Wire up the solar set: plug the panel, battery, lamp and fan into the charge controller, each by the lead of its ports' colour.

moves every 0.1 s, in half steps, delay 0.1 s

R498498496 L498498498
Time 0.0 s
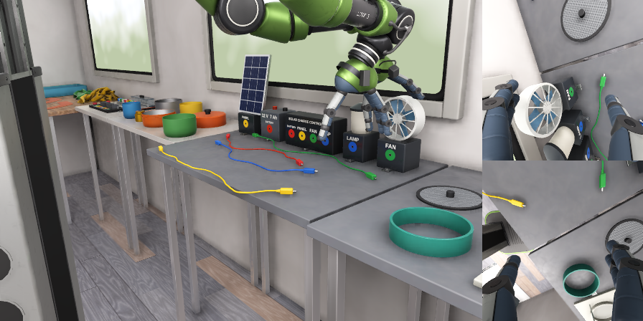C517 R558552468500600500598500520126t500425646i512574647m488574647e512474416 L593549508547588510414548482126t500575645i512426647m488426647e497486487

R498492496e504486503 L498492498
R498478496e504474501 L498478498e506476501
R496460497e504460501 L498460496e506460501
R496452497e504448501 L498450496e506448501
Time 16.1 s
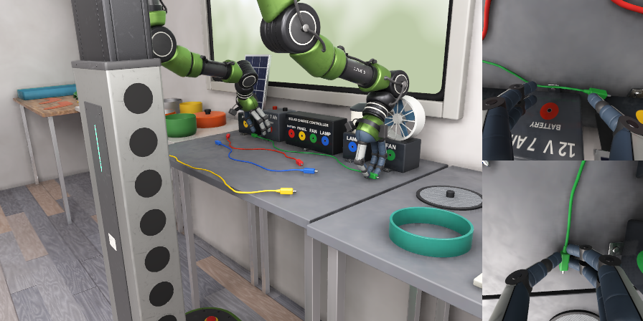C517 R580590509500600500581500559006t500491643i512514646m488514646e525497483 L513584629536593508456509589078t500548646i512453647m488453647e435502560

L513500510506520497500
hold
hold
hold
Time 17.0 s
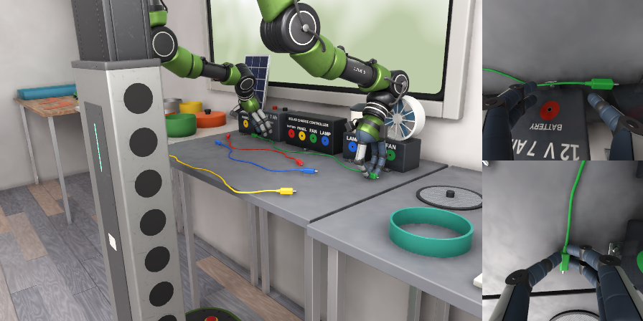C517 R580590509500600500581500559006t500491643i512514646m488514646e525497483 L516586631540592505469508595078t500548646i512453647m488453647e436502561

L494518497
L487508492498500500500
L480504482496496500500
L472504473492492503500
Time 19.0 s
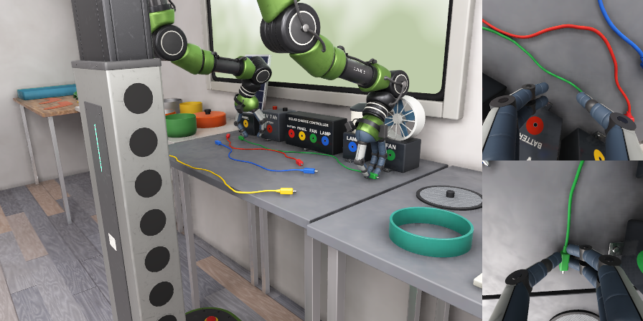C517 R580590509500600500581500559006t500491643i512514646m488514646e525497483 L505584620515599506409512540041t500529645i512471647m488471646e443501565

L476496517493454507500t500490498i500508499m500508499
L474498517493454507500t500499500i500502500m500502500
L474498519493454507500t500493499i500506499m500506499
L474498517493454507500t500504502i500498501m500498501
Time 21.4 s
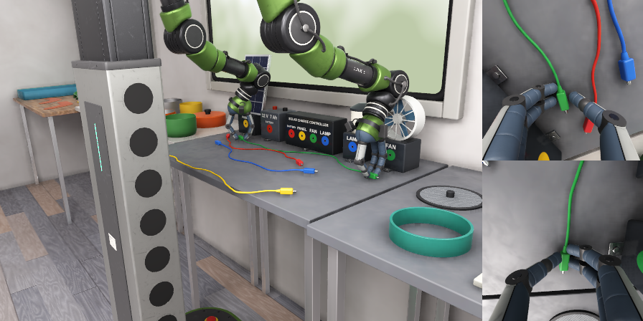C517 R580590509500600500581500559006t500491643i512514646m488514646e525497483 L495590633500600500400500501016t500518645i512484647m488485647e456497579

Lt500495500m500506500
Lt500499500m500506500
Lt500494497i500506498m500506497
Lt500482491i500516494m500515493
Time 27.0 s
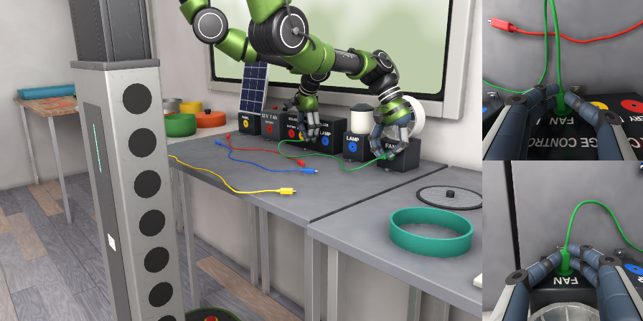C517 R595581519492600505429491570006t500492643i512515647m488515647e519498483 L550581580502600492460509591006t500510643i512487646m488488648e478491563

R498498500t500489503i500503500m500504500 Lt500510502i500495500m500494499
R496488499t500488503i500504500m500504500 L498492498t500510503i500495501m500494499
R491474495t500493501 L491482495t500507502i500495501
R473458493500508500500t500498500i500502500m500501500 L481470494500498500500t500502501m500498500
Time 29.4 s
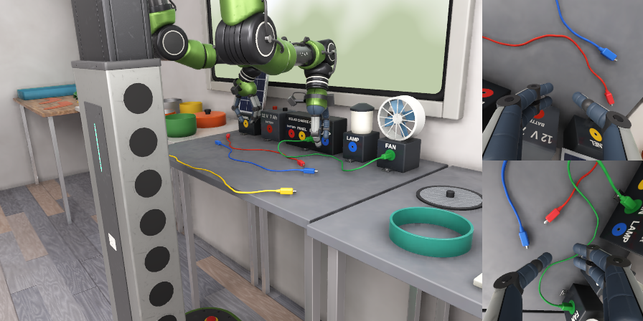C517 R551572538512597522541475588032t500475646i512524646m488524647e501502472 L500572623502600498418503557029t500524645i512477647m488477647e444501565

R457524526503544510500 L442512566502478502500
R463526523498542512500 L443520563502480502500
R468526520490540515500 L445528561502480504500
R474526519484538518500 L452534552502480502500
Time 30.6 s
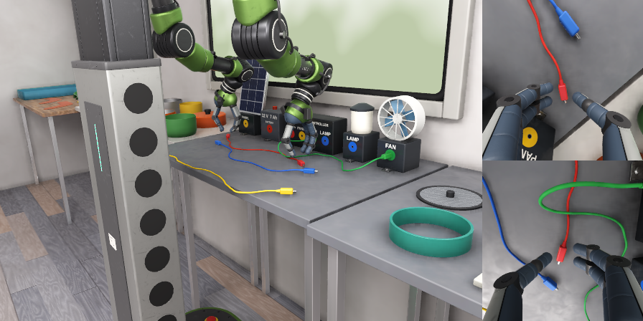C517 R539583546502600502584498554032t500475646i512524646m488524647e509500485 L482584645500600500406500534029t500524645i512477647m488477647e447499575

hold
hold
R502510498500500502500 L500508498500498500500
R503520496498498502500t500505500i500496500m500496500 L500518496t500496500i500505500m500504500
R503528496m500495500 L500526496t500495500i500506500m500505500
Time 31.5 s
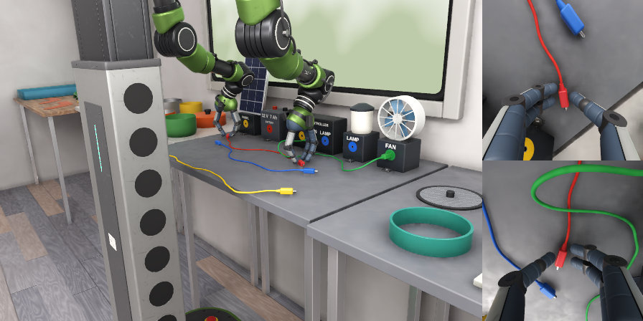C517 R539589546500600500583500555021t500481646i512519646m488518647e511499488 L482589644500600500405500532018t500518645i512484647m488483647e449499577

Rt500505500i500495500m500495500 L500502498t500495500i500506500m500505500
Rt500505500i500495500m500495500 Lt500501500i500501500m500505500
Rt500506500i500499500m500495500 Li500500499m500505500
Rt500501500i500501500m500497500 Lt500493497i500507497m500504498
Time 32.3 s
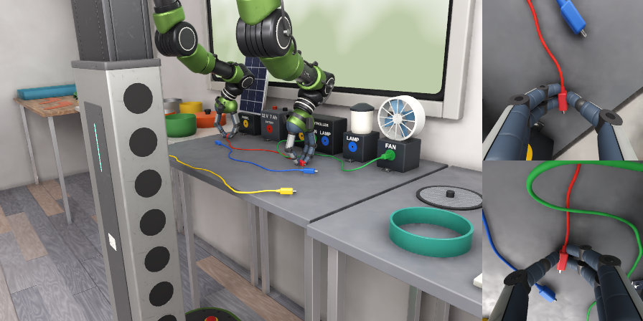C517 R539590546499600500583500555007t500488645i512513646m488511646e512499489 L482590644500600500405500532006t500512644i512489646m488489646e449499577

R498480500506494497500 L498490496
R499464504511488495500 L497480494502502500500
R497452506519478490500 L499470492502504500500
R495448507523470487500 L499460490500508500500
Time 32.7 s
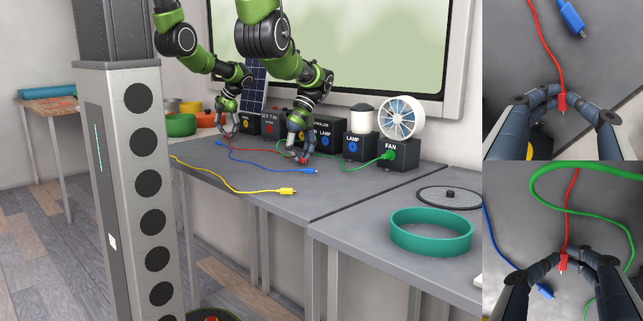C517 R539587546501600503581497558006t500489644i512513646m488511646e510500486 L482589644500600500405500533006t500511644i512489646m488489646e448499576

R491450511521464489500 L499452488498512500500
R491458521517460492500 L500448484498516498500
R488466532513458492500 L504450481498520498500
R486474536511458493500 L507456477498520498500
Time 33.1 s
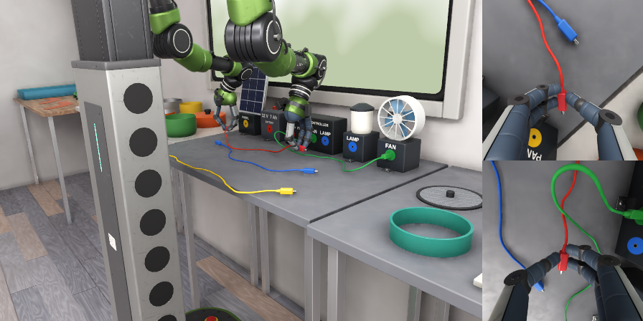C517 R538579549505598517567484572006t500489644i512513646m488511646e505501480 L482581642501600499408501539006t500511644i512489646m488489646e445500572

R483480540509458493500 L510464470498520498500
R483484540509458493500 L516472464500518498500
R481486543509456493500 L519482457500518498500
R481490543507456495500 L521488457498520498500
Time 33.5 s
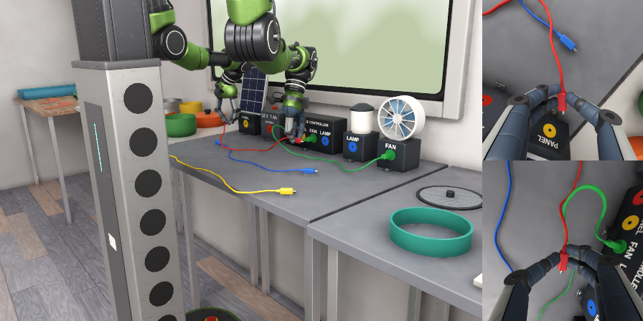C517 R536575556504597524546477586006t500489644i512513646m488511646e505501481 L484574638502600498413502550005t500511644i512489646m488489646e441501567

R481492545506456497500 L523492457498520498500
R481494545504456498500 L527492458498520498500
R481494545504456500500 L529496458498518498500
R481496545504456500500 L529496460498518498500
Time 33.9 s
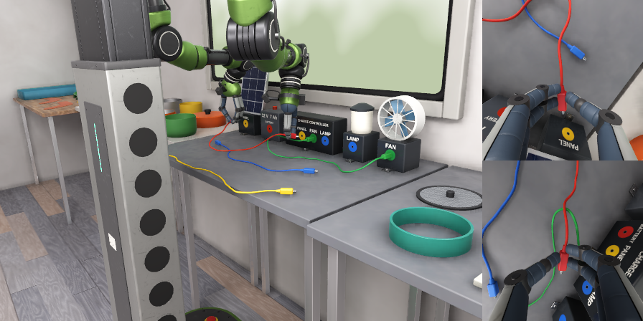C517 R533573565499596528520473594006t500489644i512513646m488511646e506500486 L488573630502600497420503560005t500511644i512489646m488489646e439501563

R481498545506456499500 L532496462498518498500
R481498545506456499500 L534496464498520498500
R483498544510456497500 L536498465498520498500
R485498544510456497500 L536502469498520498500
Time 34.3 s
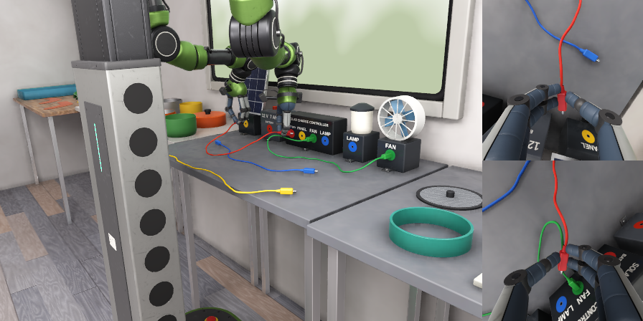C517 R529573573492595530494470595006t500489644i512513646m488511646e507499492 L494572624502600496427505569005t500511644i512489646m488489646e438502562

R488500546512456497500 L539506475498518498500
R490504546514458496500 L540510483498518496500
R492506547514458496500 L543516491498518496500
R498510545514458496500 L542520499498520496500
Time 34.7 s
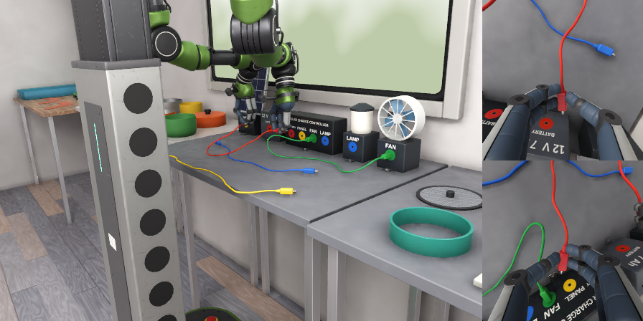C517 R527573582485593533468464588006t500489644i512513646m488511646e507497497 L501573619503600494436506577005t500511644i512489646m488489646e439501562

R503514544514458496500 L541526505498520498500
R511520541514458496500 L539526509500518498500
R519526538514458496500 L534524512500514498500
R524528533512462497500 L528520511500510498500
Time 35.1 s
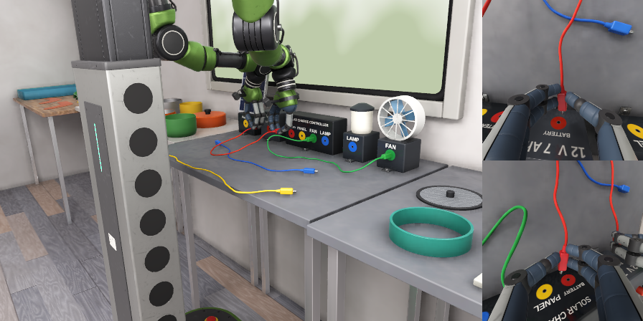C517 R527576590478591535446458573006t500489644i512513646m488511646e508495503 L508578620503600492446508584005t500511644i512489646m488489646e445501565

R524526527510472497500 L519516508
R519520520506482497500 L513508504
R509510511 L506504499500502500500
R504504501502496500500
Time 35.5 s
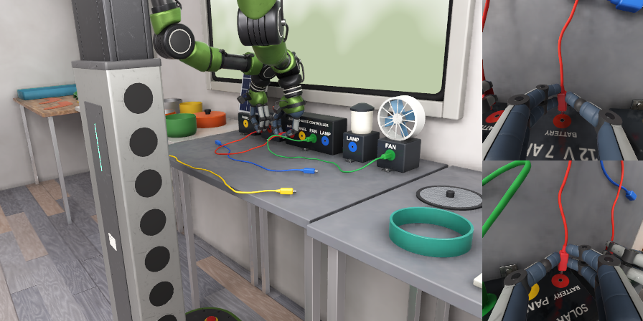C517 R531581596472589536433455559006t500489644i512513646m488511646e511492509 L513581622503600492449509586005t500511644i512489646m488489646e449500568

hold
R500498496
hold
hold
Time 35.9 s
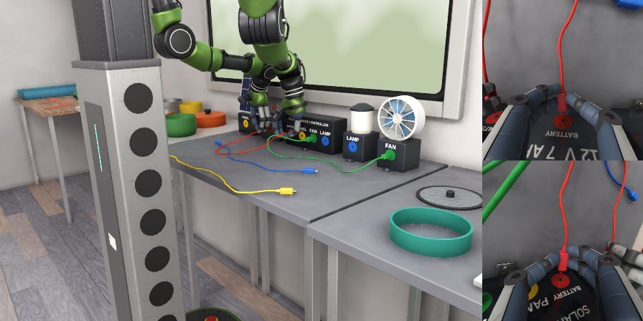C517 R532582596471589536432455557006t500489644i512513646m488511646e512492510 L513581622503600492450509586005t500511644i512489646m488489646e449500568

R506498503500502500500 L507498505502502500500
R511498509498504500500 L511496511502506498500
R516498512 L516496512
R516498512 L516498512
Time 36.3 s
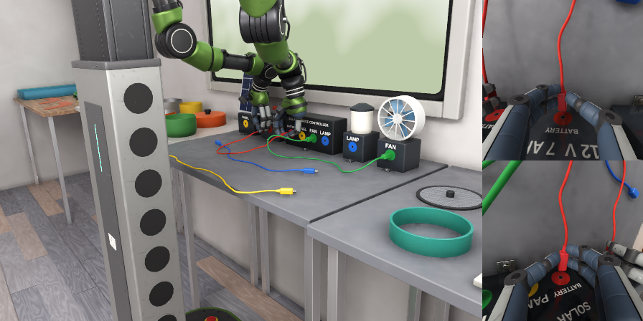C517 R533582597472589535432455559006t500489644i512513646m488511646e512491511 L514581623504600492452508587005t500511644i512489646m488489646e450500568

R518498512 L518498512
R520496512 L520496514
R526494517 L526494517
R531496522 L533494522
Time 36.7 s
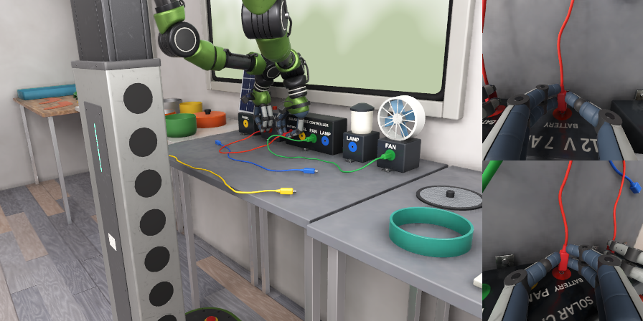C517 R535582599471589535433456559006t500490644i512513646m488512647e514489515 L516581625503600492453509588005t500511644i512489646m488488646e452499570

R529496521 L531496520
hold
R520498516
L522496513
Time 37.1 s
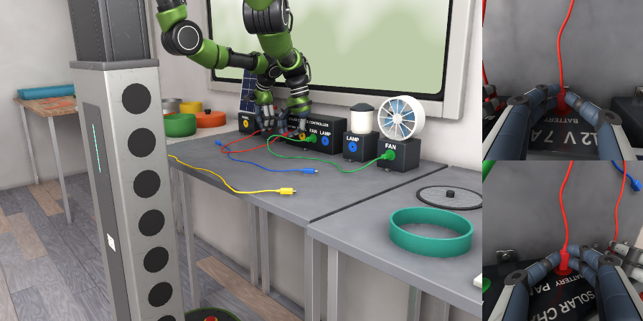C517 R536582600471589534432456559006t500491643i512514646m488513647e516486519 L517581626502600491452509588005t500511643i512489646m488488647e455498572

R518496516
R518496514t500526484 L520498514t500473484
R509498507t500518490i500482492m500481491 L511498507t500481490i500518492m500517492
R500498500t500503498i500494497m500495497 L500498500t500496498i500504497m500504497
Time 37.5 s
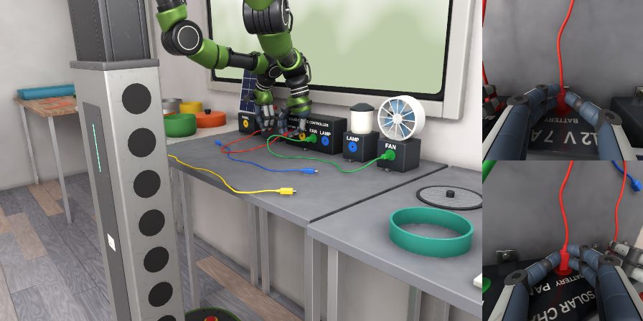C517 R536582600471589534432456559006t500491643i512514646m488513647e516486519 L517581626503600491453509588006t500511643i512489646m488488647e456498572

R500498498t500491502i500503500m500505500 L498498498502500498500t500507502i500494500m500495500
R500496498t500490502i500505500m500506499 L500496498t500509502i500493500m500494500
R498486496t500490503m500505500 L498484496t500509502i500493500m500494500
R493472493t500496501i500503500 L487470490500498500500t500505501i500495500m500497500
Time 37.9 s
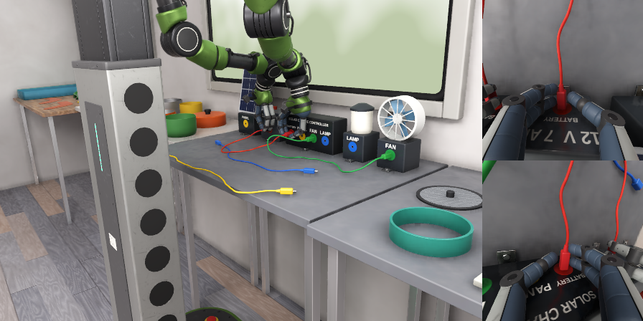C517 R537582600472589535433456559018t500482645i512518646m488517646e515488516 L518581626503600492453509588018t500518645i512483646m488483647e453499571

R483458476500504498500m500501500 L468456482500490500500t500501500i500498500m500499500
R478450456496508499500t500496500i500504500m500504500 L451452476502480502500t500504500i500496500m500496500
R477456428490516497500t500495500i500505500m500505500 L443460477502470502500t500505500i500496500m500495500
R482468405486524498500i500504500 L441474477502462504500t500504500
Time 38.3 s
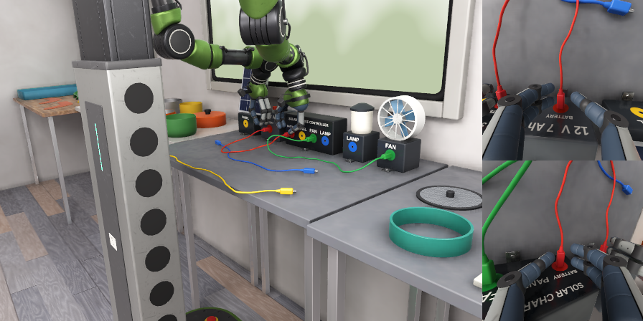C517 R534575595474590535434457562026t500478646i512521646m488521647e512492509 L512574623504600493446508584026t500522646i512479646m488479647e448500568

R488482391483530496500 L443486481502458504500
R494492386481534496500 L444494485502456504500
R500498387479536495500 L444500487502456504500
R506502388479536495500 L442504489500456504500
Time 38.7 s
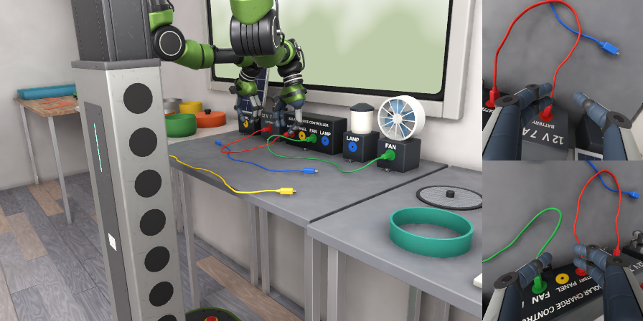C517 R532571576482594530446466577032t500475646i512524646m488524647e507498494 L501571620504600495426506568032t500525646i512476646m488476647e442501564

R510506388479534495500 L442508491500456504500
R514510387481534494500 L443512493502456504500
R516512389481534494500 L443516497502456504500
R518516389481534494500 L445520497502456502500
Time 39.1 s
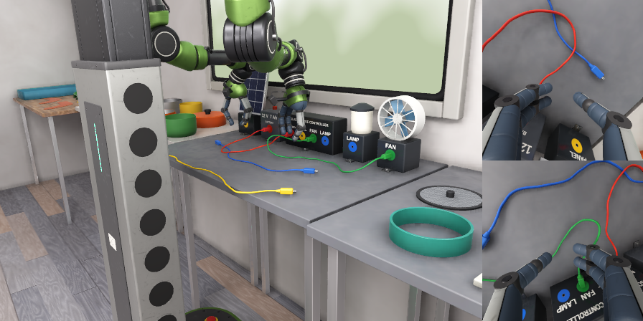C517 R535573556491597521463477590032t500475646i512524646m488524647e504501482 L491573619503600497411504545032t500525646i512476646m488476647e438502562

R521520391479534495500 L447524497502456502500
R519526393479534495500 L449528498502456504500
R518532403481532494500 L451530498502456504500
R514536418483530496500 L454532500502456504500
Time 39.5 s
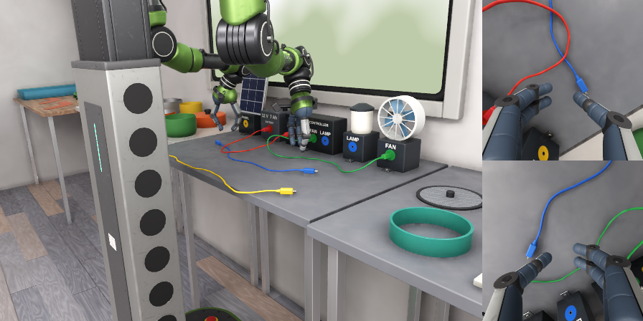C517 R538577537498599510483489598032t500475646i512524646m488524647e501502473 L482578619502600499402502519032t500525646i512476646m488476647e436502560

R512536436485524496500 L457530497500460504500
R508530453488518498500 L466526498500468502500
R504520471 L478516499500480502500
hold
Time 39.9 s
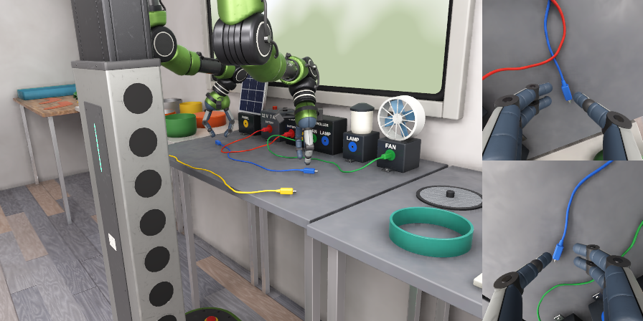C517 R541583526500600502497498600032t500475646i512524646m488524647e499502470 L475583619500600500400500496032t500525646i512476646m488476647e435502560

hold
hold
R498508498500502500500 L498510500
R500520498498504500500t500505500i500496500m500496500 L498520500500502500500t500496500i500504500m500504500
R500528500498506500500t500506500i500495500m500495500 L498528500t500495500m500505500
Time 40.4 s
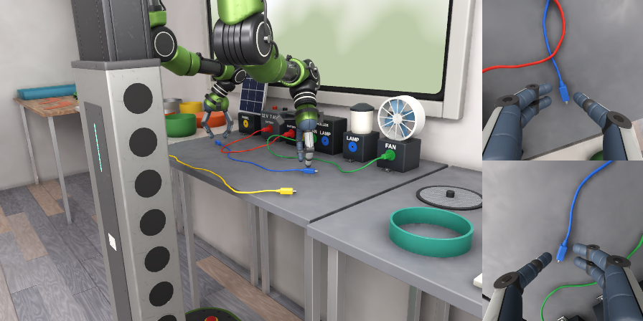C517 R541584525500600501498499600032t500475646i512524646m488524647e500502470 L474584619500600500400500494032t500525646i512476646m488476647e436502560

R500528500498506500500t500506500m500495500 L498528498500504500500t500495500i500504500m500505500
R498524500t500506500i500495500m500495500 L498524500t500495500i500504500m500505500
R498518498t500506500i500495500m500495500 L498518498t500495500i500504500m500505500
R498510498t500506500i500495500m500495500 Lt500495500i500504500m500505500
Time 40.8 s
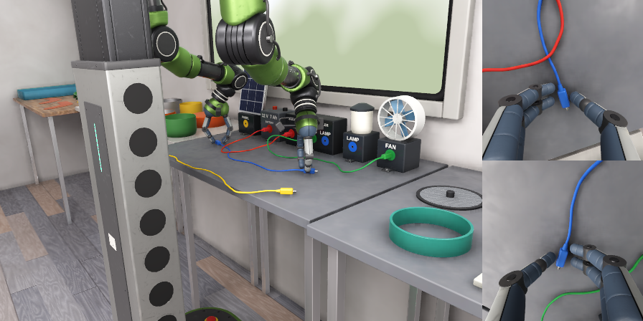C517 R541589525500600500501500600020t500482646i512519646m488519647e501502473 L474589619500600500400500496021t500519646i512481646m488482647e437502561

R500504498t500506500i500495500m500495500 Lt500495500i500504500m500505500
Rt500506500i500501500m500495500 Lt500495500i500504500m500505500
Rt500501500i500501500m500495500 Lt500495500i500505500m500505500
Rt500507497i500494498m500495498 Lt500499500i500501500m500502500
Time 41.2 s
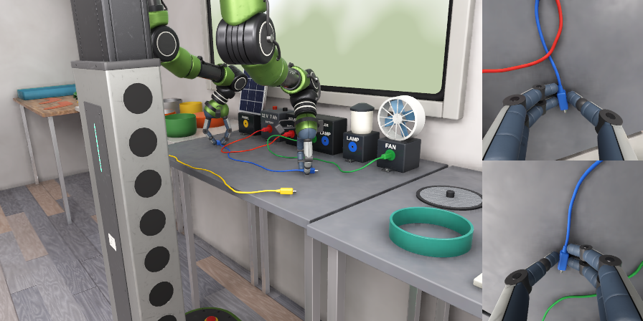C517 R541590525500600500501500600010t500487646i512515647m488514647e501501473 L474590619500600500400500496011t500514646i512485647m488487647e437502562

Rt500519490i500484494m500486493 Lt500488494i500508496m500509496
Rt500529483i500477490m500478489 Lt500477487i500517492m500517491
Rt500531480i500475488m500475487 Lt500469481i500524488m500525487
R500496498t500529481 L498494496
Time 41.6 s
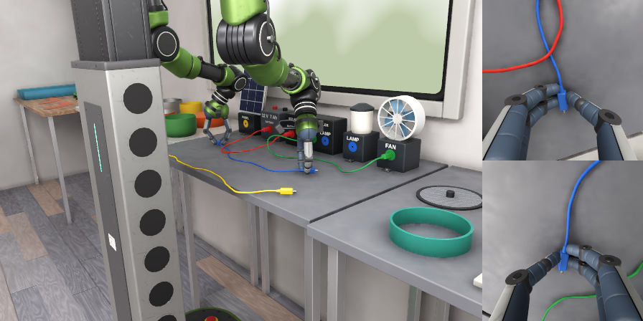C517 R541590525500600500501500600006t500490645i512513646m488513646e501502473 L474590619500600500400500496007t500512644i512487646m488489646e437502562

R500488498t500529482 L493480491500502498500
R504474500502496500500 L489464477500506498500
R506460501506488501500 L482452454500512498500
R510456503508482503500 L476454424500518498500
